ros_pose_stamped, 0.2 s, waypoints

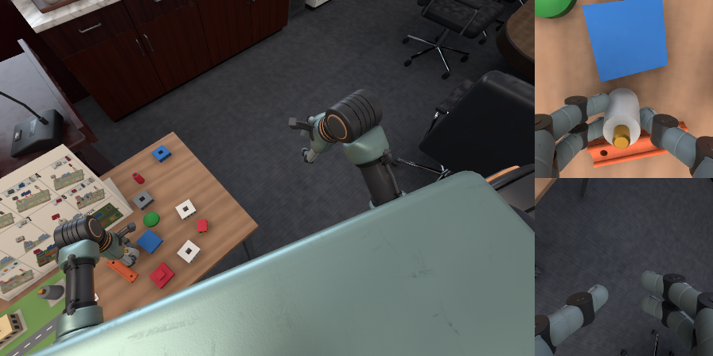R 424 -267 304, 45 0 -89, 77 -50 39, 27, tips 0 -23 145, 12 22 146, -12 22 146. L 414 326 34, 0 1 -100, -94 -33 0, 22, tips 0 20 144, 12 -19 146, -12 -19 146. Base. Camera 111 -25 830, 43 -18 -89, -38 -92 0
right_pose: {position: {x: 0.4244, y: -0.2669, z: 0.3043}, orientation: {x: 0.843, y: 0.485, z: 0.203, w: 0.116}}
right_gripper: {position: 0.0272}
right_thumb: {thumb_x: 0.0000, thumb_y: -0.0225, thumb_z: 0.1448}
right_index: {index_x: 0.0115, index_y: 0.0218, index_z: 0.1463}
right_middle: {middle_x: -0.0115, middle_y: 0.0218, middle_z: 0.1464}
left_pose: {position: {x: 0.4139, y: 0.3260, z: 0.0337}, orientation: {x: -0.817, y: 0.577, z: 0.001, w: 0.002}}
left_gripper: {position: 0.0221}
left_thumb: {thumb_x: 0.0000, thumb_y: 0.0200, thumb_z: 0.1445}
left_index: {index_x: 0.0115, index_y: -0.0192, index_z: 0.1457}
left_middle: {middle_x: -0.0115, middle_y: -0.0192, middle_z: 0.1457}
base: {forward: 0.0000, left: 0.0000, turn_left: 0.000}

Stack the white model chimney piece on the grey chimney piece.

right_pose: {position: {x: 0.4246, y: -0.2664, z: 0.3042}, orientation: {x: 0.843, y: 0.485, z: 0.203, w: 0.116}}
right_gripper: {position: 0.0271}
right_thumb: {thumb_x: 0.0000, thumb_y: -0.0226, thumb_z: 0.1448}
right_index: {index_x: 0.0115, index_y: 0.0219, index_z: 0.1463}
right_middle: {middle_x: -0.0115, middle_y: 0.0219, middle_z: 0.1464}
left_pose: {position: {x: 0.4135, y: 0.3260, z: 0.0330}, orientation: {x: -0.817, y: 0.577, z: 0.001, w: 0.002}}
left_gripper: {position: 0.0059}
left_thumb: {thumb_x: 0.0000, thumb_y: -0.0015, thumb_z: 0.1355}
left_index: {index_x: 0.0115, index_y: -0.0016, index_z: 0.1396}
left_middle: {middle_x: -0.0115, middle_y: -0.0016, middle_z: 0.1398}
base: {forward: 0.0000, left: 0.0001, turn_left: 0.000}
